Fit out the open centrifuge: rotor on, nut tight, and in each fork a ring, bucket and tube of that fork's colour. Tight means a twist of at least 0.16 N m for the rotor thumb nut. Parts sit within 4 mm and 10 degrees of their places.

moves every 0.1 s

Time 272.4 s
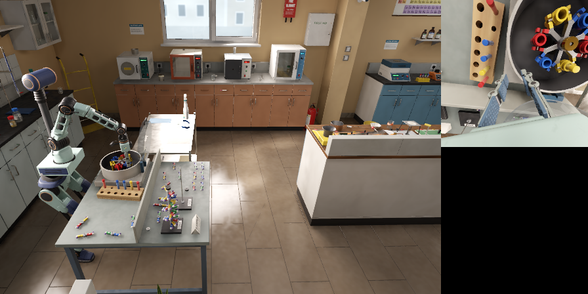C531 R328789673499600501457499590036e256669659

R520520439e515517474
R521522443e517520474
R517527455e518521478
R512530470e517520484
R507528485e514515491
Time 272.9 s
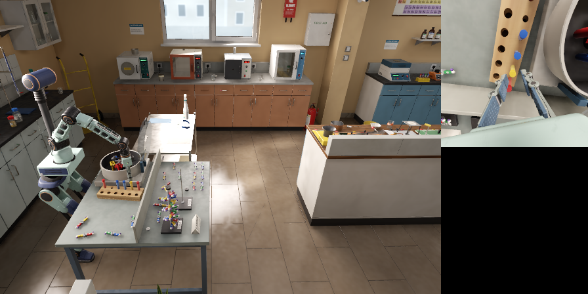C531 R337803649499600501457499590036e265680646

R502524496e510511496
R500514501e505505500
R500505501499500499500e501501501
hold
hold
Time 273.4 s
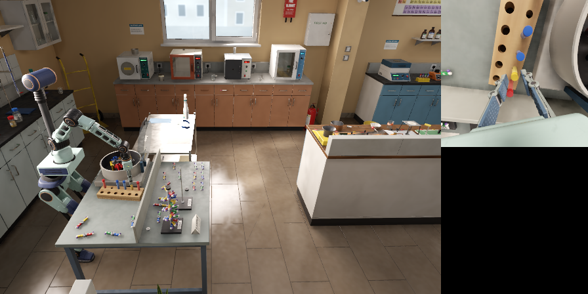C531 R337808649500600500457500590036e268683645

R500499500500500500479
hold
R500500500
hold
hold
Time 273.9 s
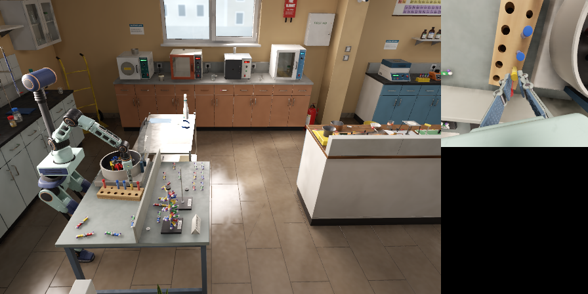C531 R337808649500600500457500590018e268683645

Re503497512
R500501501500500500495e505494523
R500501501e506494527
Re506496527
Re506497527
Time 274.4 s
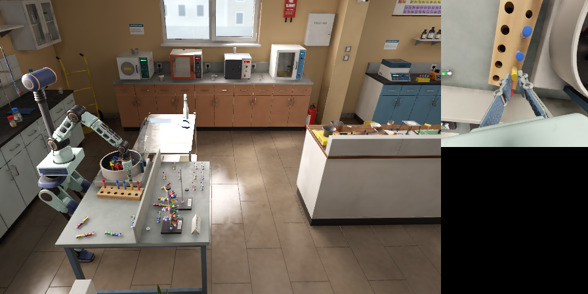C531 R337808649500600501458499591018e270681655

Re506499527
Re507500527
Re507501527
Re507502527
Re506504527
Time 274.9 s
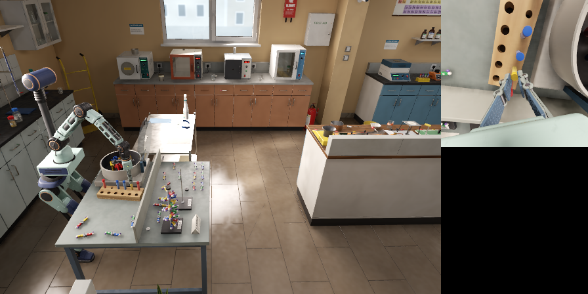C531 R337808649500600501458499591018e274681669

Re506506527
Re507507528
R500498500e506506527
R500487500e498499517
R500473501
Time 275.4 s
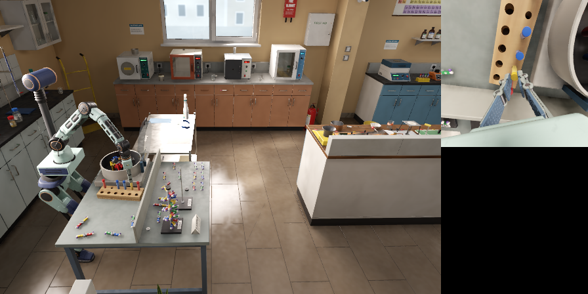C531 R337804649500600500458500591018e275683682

R497461505
R493456511
R487452521
R483451529
R479452534
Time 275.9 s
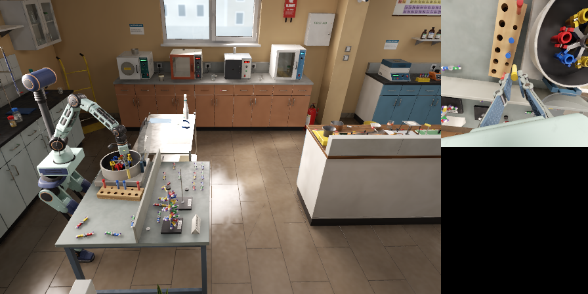C531 R331780659501600500458500591018e260670686

R475456536
R469461538
R464468538
R457478539
R452487538
